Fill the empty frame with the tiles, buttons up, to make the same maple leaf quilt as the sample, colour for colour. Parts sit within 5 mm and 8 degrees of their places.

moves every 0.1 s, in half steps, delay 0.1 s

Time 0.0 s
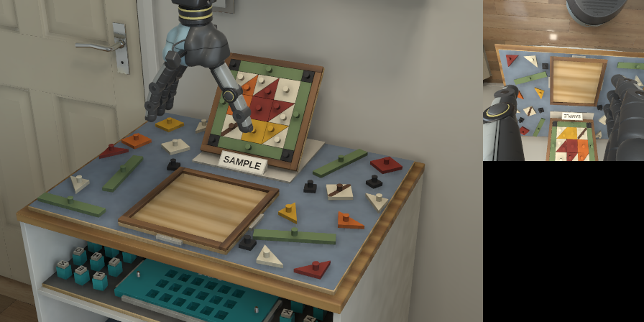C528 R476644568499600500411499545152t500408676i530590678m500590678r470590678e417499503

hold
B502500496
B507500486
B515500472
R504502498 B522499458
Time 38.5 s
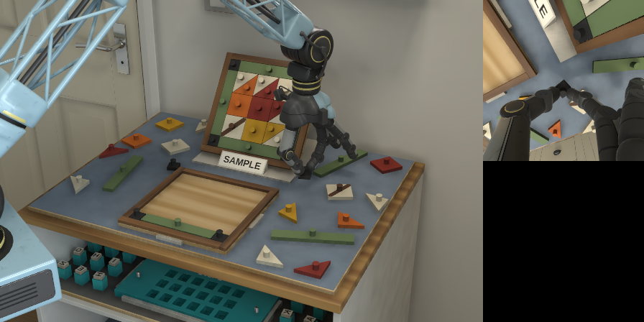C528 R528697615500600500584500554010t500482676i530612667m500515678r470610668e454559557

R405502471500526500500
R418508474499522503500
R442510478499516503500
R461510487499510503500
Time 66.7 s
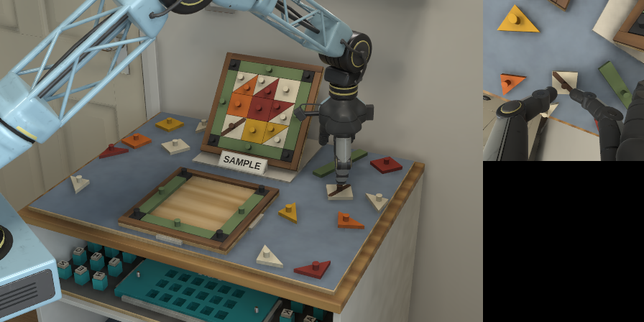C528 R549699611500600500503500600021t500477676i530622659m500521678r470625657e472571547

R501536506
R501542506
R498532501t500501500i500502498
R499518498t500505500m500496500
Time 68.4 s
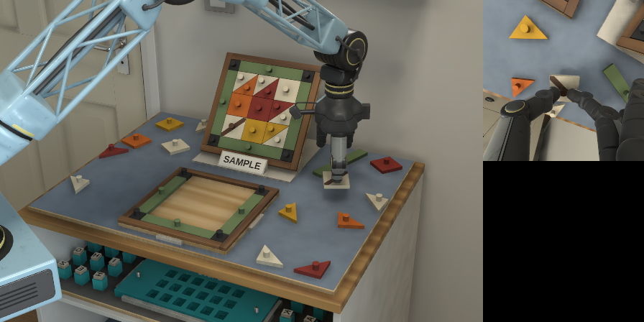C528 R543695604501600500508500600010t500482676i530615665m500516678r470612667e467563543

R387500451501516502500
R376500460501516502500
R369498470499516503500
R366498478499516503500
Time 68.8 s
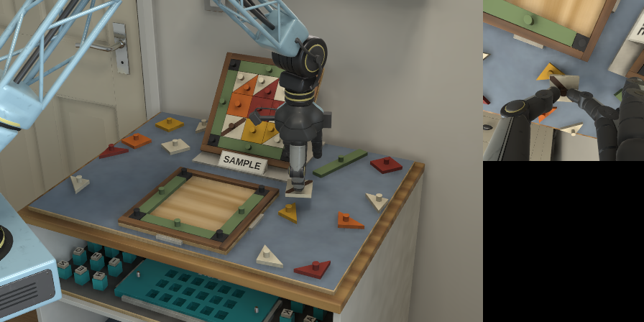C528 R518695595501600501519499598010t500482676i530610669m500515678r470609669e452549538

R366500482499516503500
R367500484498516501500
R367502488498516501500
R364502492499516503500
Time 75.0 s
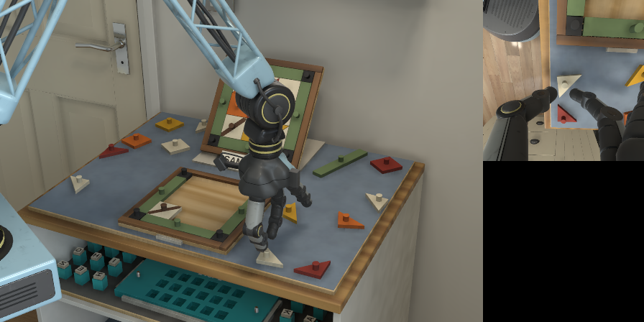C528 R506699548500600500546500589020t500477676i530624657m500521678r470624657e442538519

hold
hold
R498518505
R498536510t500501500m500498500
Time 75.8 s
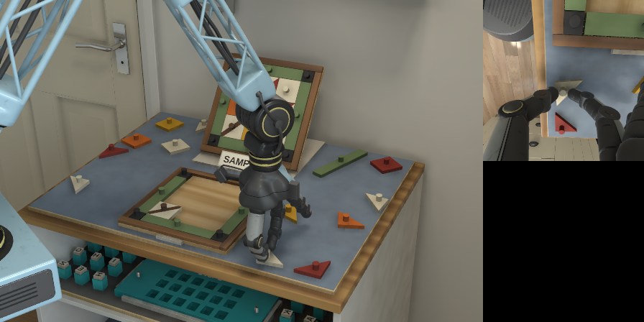C528 R506707550500600500546500589012t500480676i530624657m500516678r470624657e447541522

R500504500t500499500m500495500
Rm500495500
Rt500503499i500499501m500497499r500499501
R499502498t500505498i500494505m500497498r500493506
R499492498i500493506
R499478498t500505499i500493506m500496499r500492506
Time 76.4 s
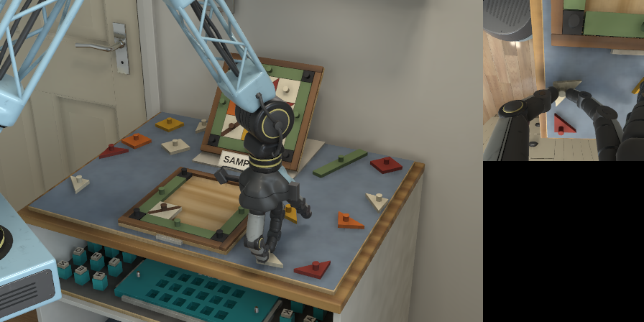C528 R506707550500600500546500589010t500480676i530623658m500514678r470623658e447541522

R498464501500498500500t500504499i500492506r500493505
R495456504500494500500r500493505
R490454511500484500500t500503499m500495498r500493505
R482460517500470500500i500496503
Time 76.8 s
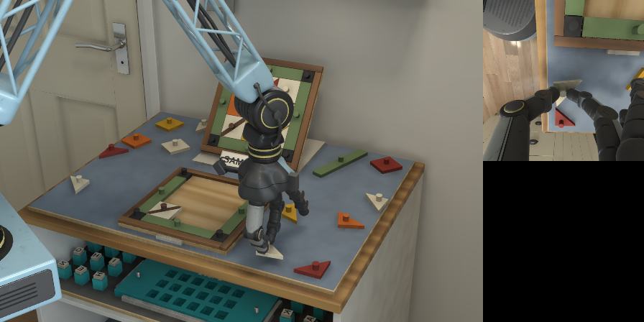C528 R505701550500600500544500590010t500481676i530614666m500515678r470614666e442538520

R470474527500454500500i500496503
R461490535498440501500
R456500542498430501500
R453502546500426500500
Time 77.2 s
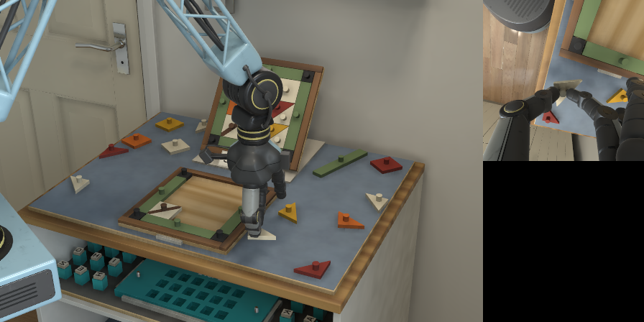C528 R500695555500600500515500599010t500481676i530610669m500514678r470609669e437535518

R452502544500426500500
R452500544500426500500
R452504544498426501500
R454504543500426500500
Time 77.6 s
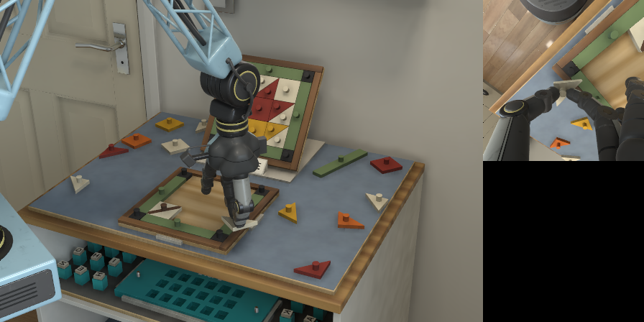C528 R490695564501600500463500593010t500481676i530609669m500514678r470609669e435534518

R459508541501434502500
R465508534501446502500
R476508524500462500500
R483504515500476500500
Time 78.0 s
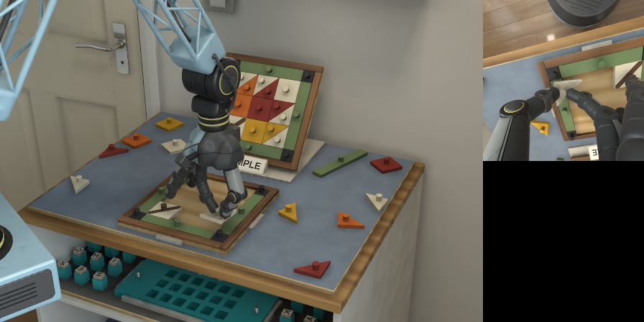C528 R481697573500600500422500563010t500481676i530609669m500514678r470609669e437535519

R492502506500488500500
hold
R500500500
hold
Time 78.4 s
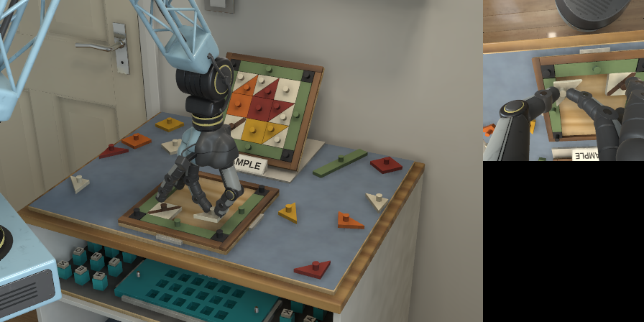C528 R479697574500600500417500556010t500481676i530609669m500514678r470609669e437535519

hold
R497502503501502502500
R494506507
R496516506500502500500
R497522503
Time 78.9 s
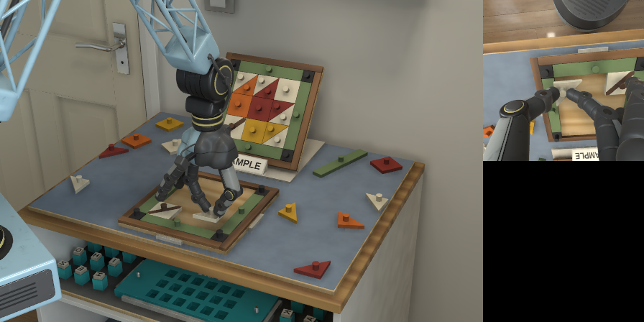C528 R479698575500600500418500557010t500481676i530609669m500514678r470609669e438536520

R500526500
R501524497
R501516493
R504508489
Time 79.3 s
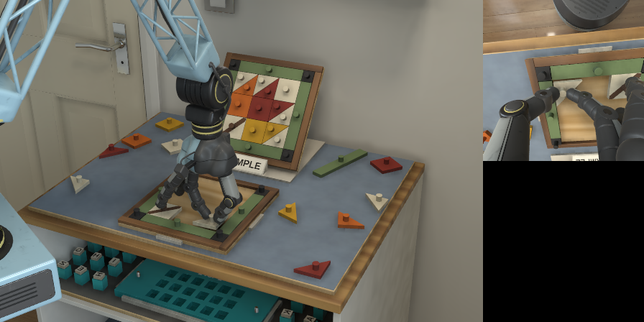C528 R479703575500600500418500557010t500481676i530609669m500514678r470609669e441538522

R504504489
R502506495
hold
hold
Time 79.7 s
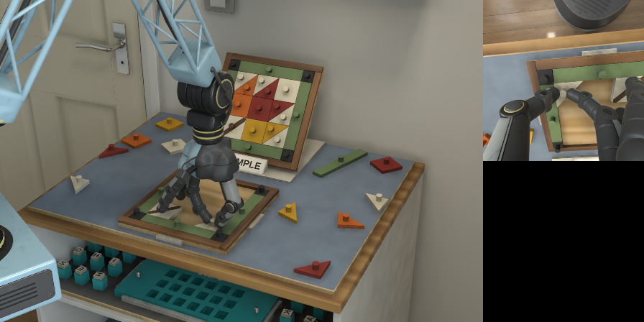C528 R479704574500600500418500557010t500481675i530609669m500515678r470609669e442538522

hold
Rt500501500m500497499
R498502501t500499500m500499500
Rm500501500
Rt500499500
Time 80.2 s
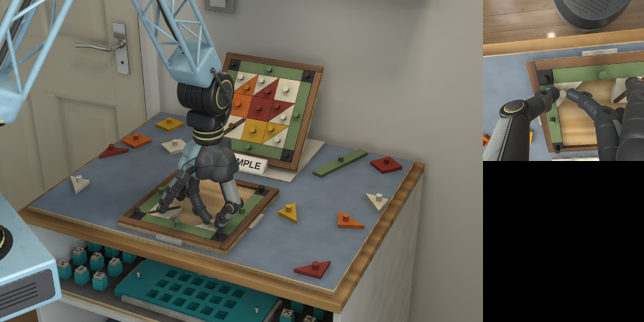C528 R479704574500600500418500557010t500481676i530609669m500515678r470609669e442538522

Rt500499500m500502500
R500498500t500498500m500502500
R500488500t500496500m500504500
R502474499i500501499r500501499
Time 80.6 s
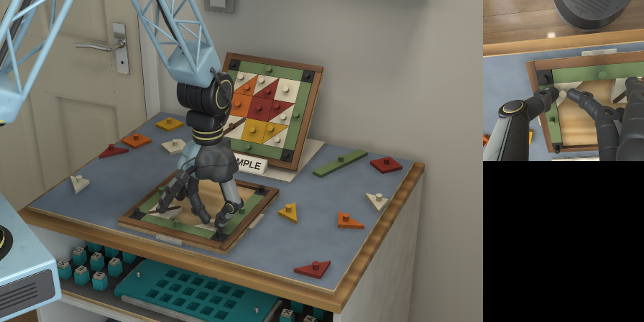C528 R479703574500600500418500557015t500479676i530609669m500517678r470609669e441538522

R504466500t500498500i500508494m500503500r500508494
R509466505500502500500i500512491m500502500r500512491
R525480511500508500500i500512491r500512491
R544492519500514500500i500509493r500509493
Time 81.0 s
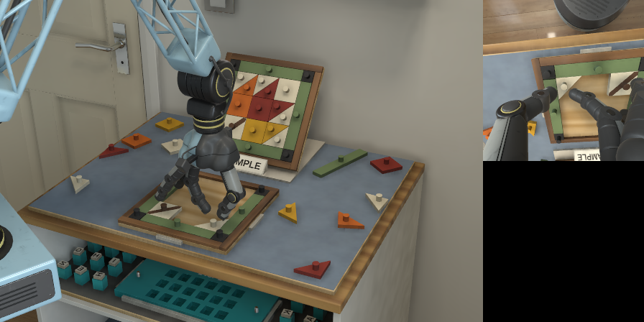C528 R481697574500600500419500559020t500477676i530619662m500520678r470619662e438536520

R571500529500522500500
R593500539500530500500i500503497r500503497
R606500544500534500500r500502498
R610502544500534500500
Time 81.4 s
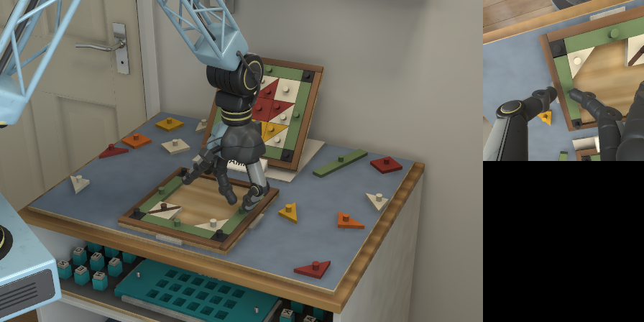C528 R499697582499600500432500574020t500477676i530622659m500520678r470623658e448542524

R600506540502532499500i500504497
R582506535501528497500
R557506524501518497500i500504497
R536504516501512497500i500501499
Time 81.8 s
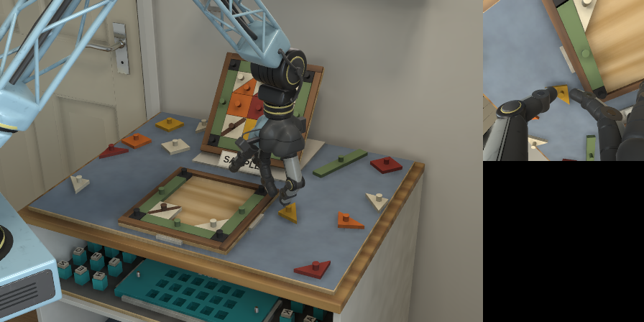C528 R516699589499600500448500585020t500477676i530625656m500520678r470624657e457550529

R519502507
hold
Ri500502498
R499500498
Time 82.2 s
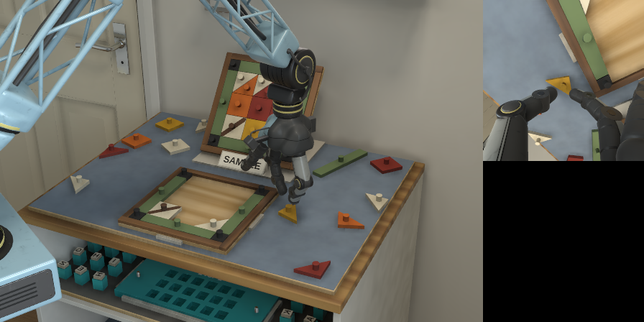C528 R518699590500600500450500587020t500477676i530622659m500520678r470624657e458551530

hold
hold
R501518502
R502538504t500501500i500502498m500498500
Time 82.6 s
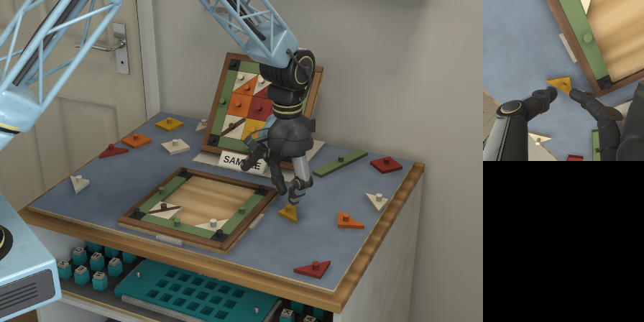C528 R518699590500600500450500587020t500477676i530623659m500520678r470624657e458551530

R502544504t500504500m500495500
R501532502
R500518500500500500500t500504500m500495500
Rt500504500m500495500
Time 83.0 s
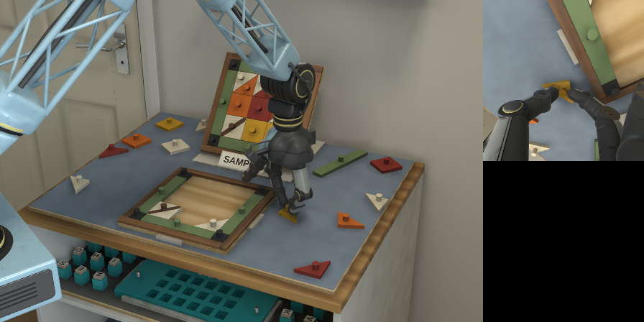C528 R519707590500600500450500587013t500480676i530622659m500516678r470624657e461554532

R500506500t500504500m500498500
Rt500501500i500502498m500497499
Rt500502499i500499501m500495498r500496504
R497504499i500497503r500494505
R497494499t500503499i500496503m500494498r500493506
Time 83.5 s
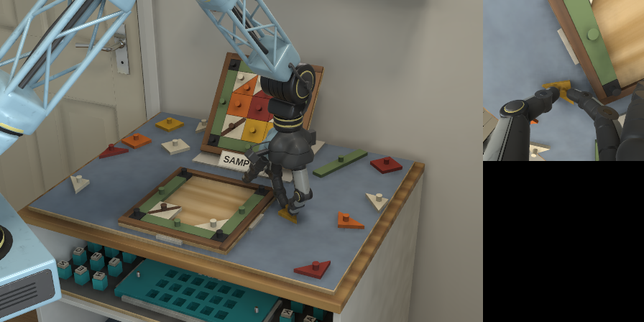C528 R519707590500600500450500587010t500481676i530621660m500515678r470623658e462555533

R499480498i500496503r500492506
R497464499500502500500i500497503r500492506
R493456499500506500500i500495504r500492506
R479454497500518500500r500493505
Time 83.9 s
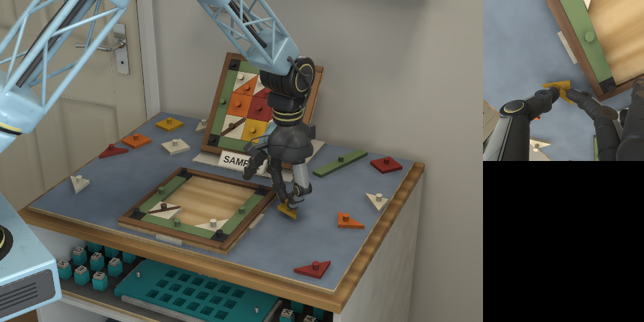C528 R518701590500600500451500587010t500481676i530617664m500514678r470613666e458551531

R464460493501530502500i500499501
R442474489501548502500
R425490486500562500500
R411498484500572500500
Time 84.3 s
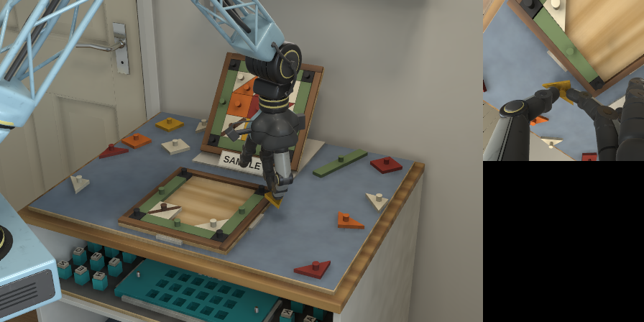C528 R507695588500600500481500598010t500481676i530614666m500514678r470609669e448544532

R406500482501576502500
R405502480501580502500
R408504483501578502500
R418506485501568502500
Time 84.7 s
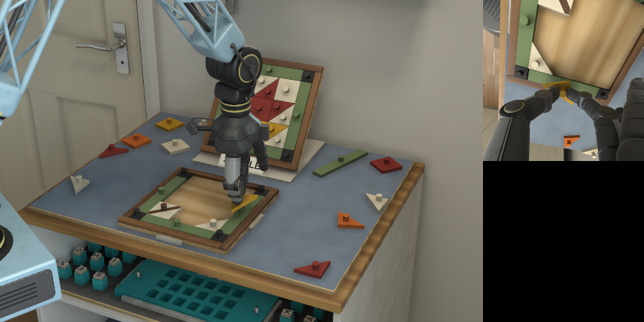C528 R488696584501600501536499593010t500481676i530615665m500514678r470608669e433537535

R432508485499556503500
R453508489499540503500
R469506495498526501500
R484502499500514500500
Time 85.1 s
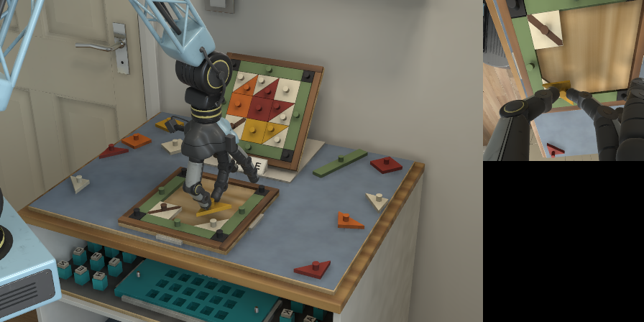C528 R477697582500600500563500577010t500481676i530615665m500514678r470608669e426534536

hold
hold
hold
R502514499498496501500
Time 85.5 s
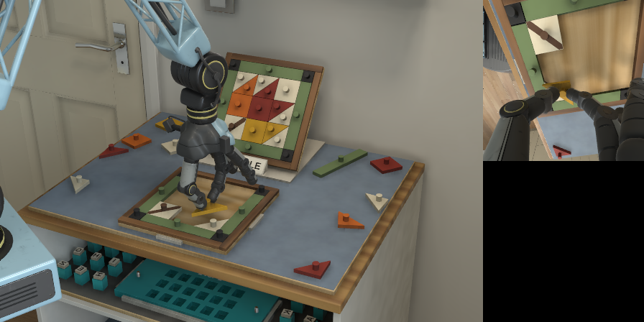C528 R476697582500600500565500576010t500481676i530615665m500514678r470608669e426534536

R502528499500494500500
R502534499500494500500
R499526498
R502516495
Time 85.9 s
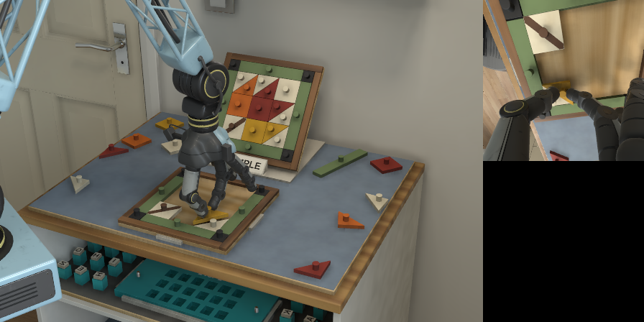C528 R477702582500600500563500578010t500481676i530615665m500514678r470608669e429536538

R505508491
R505506491
R500504496
R499504498
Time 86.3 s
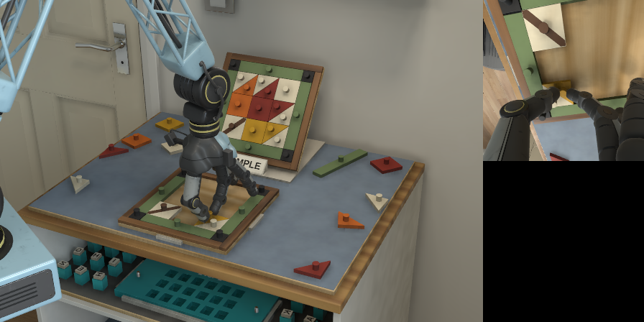C528 R477704581500600500562500578009t500482675i530615665m500515678r470608669e431537539

hold
hold
Rt500501499m500497499
R500502500t500500501i500501500m500499500
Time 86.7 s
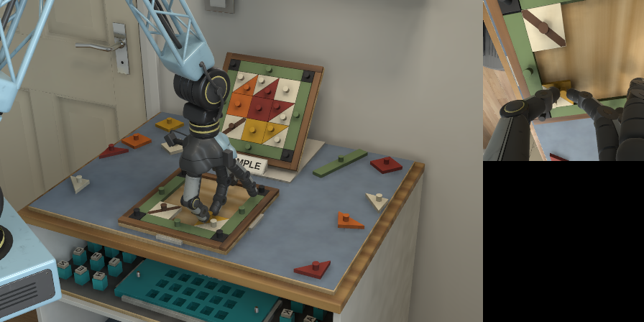C528 R477704581500600500562500578010t500482675i530615665m500515678r470608669e431537539

Rt500499500m500501500
hold
Rt500498500m500501500
Ri500499501m500501500
Rt500495500m500504500
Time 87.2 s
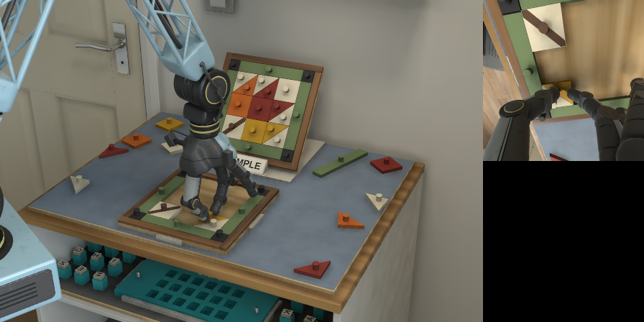C528 R477704581500600500563500578012t500481675i530615665m500517678r470608669e431537539

Rt500495500i500499501
Rt500494500
Rm500503500
hold
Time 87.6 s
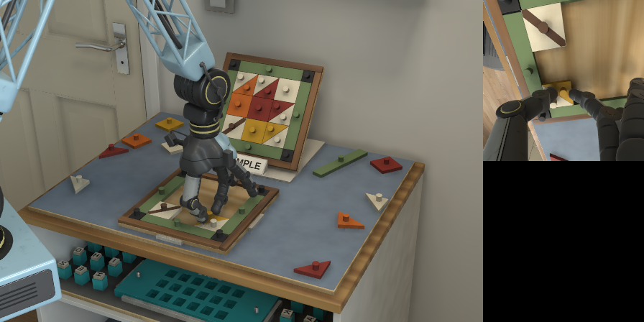C528 R477704581500600500563500578019t500477675i530614666m500520678r470608669e431537539

Rm500500499
Ri500501500m500499500
Rt500499501
R500494500
R500480500t500500501
R502468499t500502500i500504497r500505497
R505464502500502500500t500503500i500507495r500510493
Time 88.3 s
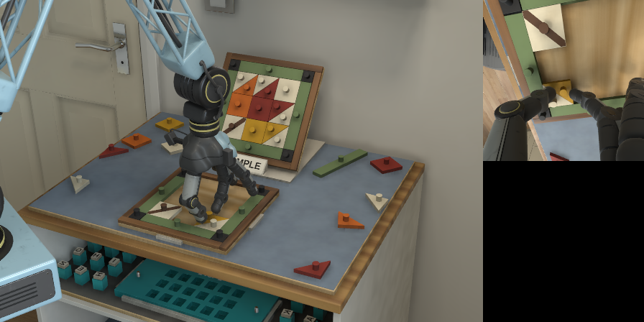C528 R477703581500600500562500578022t500475676i530614666m500520678r470608669e430536539

R517474508500508500500i500506495m500501500r500512491
R532488516500518500500i500506495r500510492
R555498528500530500500i500505496r500507494
R578500541499544498500r500505496
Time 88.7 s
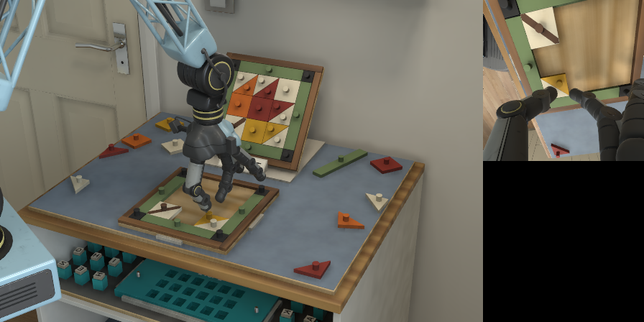C528 R482697583500600500569500572020t500477676i530619662m500521678r470621661e430536539

R596500551497554499500i500505496
R606500557497558499500
R609500560499560498500
R607500561498560496500i500502498
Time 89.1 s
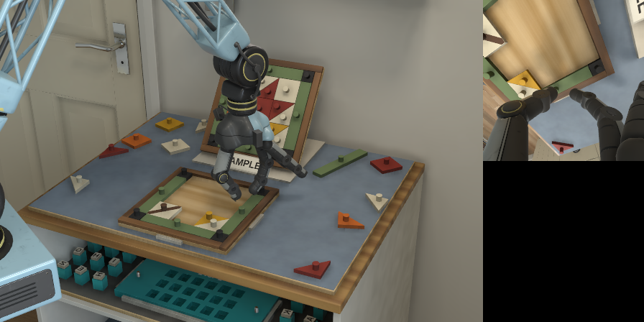C528 R502697594500600498591501541020t500478676i530623659m500521678r470625657e438545550

R606500563497560497500
R605500566497560499500
R605500566499560498500
R603500567499562498500
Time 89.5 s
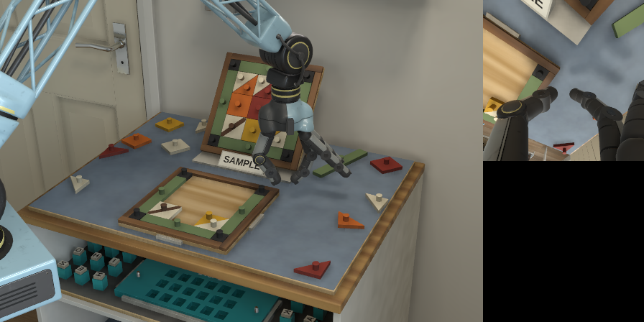C528 R524697607499600495600501499020t500478676i530623659m500521678r470624657e448559564

R599502571499560498500
R594504576497558499500
R585504575497556499500
R571502577499552498500
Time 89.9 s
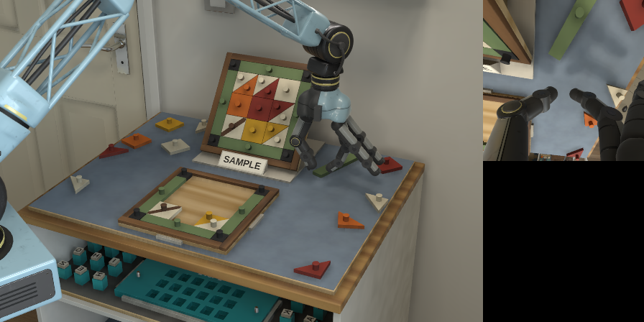C528 R541698619497600494592501462020t500478676i530623659m500521678r470624657e455573573

R559504576500548500500
R544504577500544500500
R528506575500542500500
R506504566502534499500
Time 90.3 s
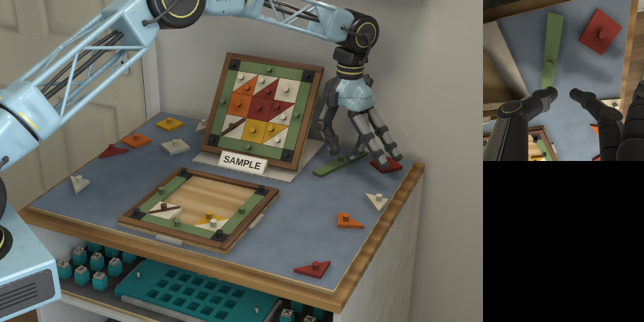C528 R555699637494600493570500429020t500478676i530623659m500521678r470624657e465599584

R494502545502522499500
R494500520502512499500
hold
R500500500
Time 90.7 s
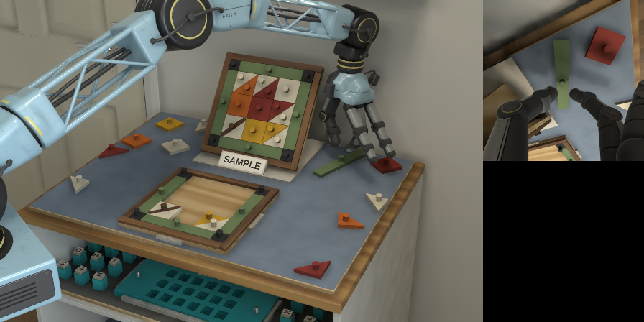C528 R554699645493600495559500419020t500478676i530623659m500521678r470624657e465604586

hold
hold
R502514499
R502532499t500501500i500502498m500499500
R502542499t500504500m500495500
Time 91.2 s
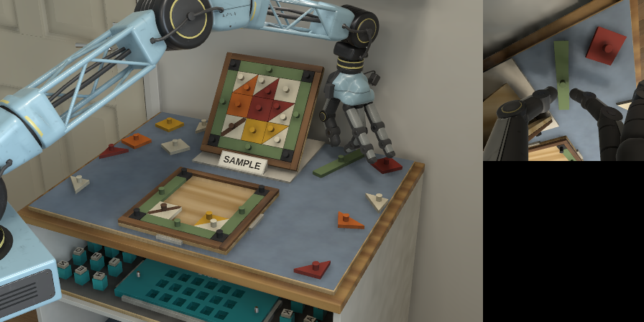C528 R554701645493600495559500419020t500478676i530623659m500521678r470624657e466605586

R502536499t500505500
R500520500m500495500
R500510500t500505500m500495500
R500504500t500499500m500494500
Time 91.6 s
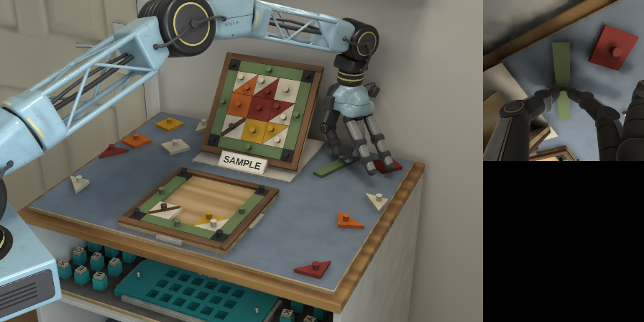C528 R555707645493600495559500419012t500482676i530622660m500517678r470624657e466607587

Rt500502499i500502498m500495498
Rt500503499i500499501m500494497r500496503
Rt500506498i500497503m500493497r500494505
R500490500i500496503r500493505
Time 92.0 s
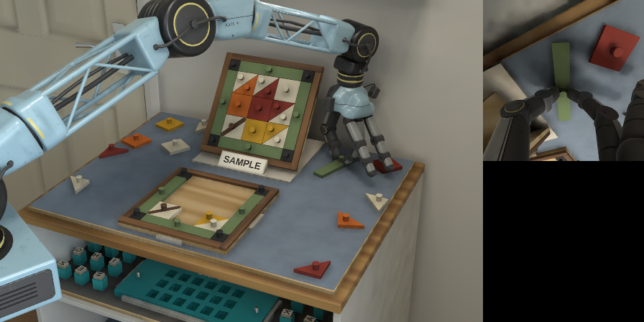C528 R555707645493600495559500419011t500482676i530621661m500516678r470622659e467607587

R500478500t500505499i500496503r500492506
R501464497500502500500t500504499i500497502r500492506
R501458493i500495503r500493505
R503462477500508500500i500495504r500494504
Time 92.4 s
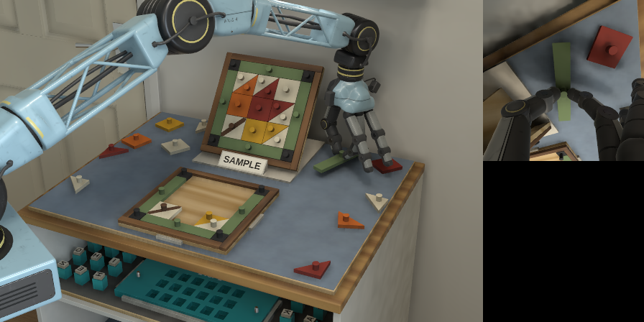C528 R555701645493600495558500419010t500483676i530615665m500516679r470612667e466604586

R500474458500516500500i500494504
R493486433500526500500
R478490413501534502500i500498501
R453486412501540502500i500498501r500499501
